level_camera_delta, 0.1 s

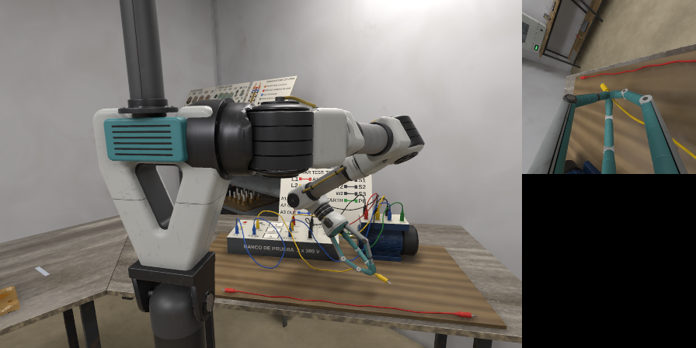R 313 477 834, 53 63 -57, -43 78 46, 0, tips 0 -3 200, 4 3 201, -5 3 201. Base. Camera 1461, -1 21 98, 100 3 0

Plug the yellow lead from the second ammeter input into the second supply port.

R487473514506504500542t500525488i469481482m531482482 B500500500
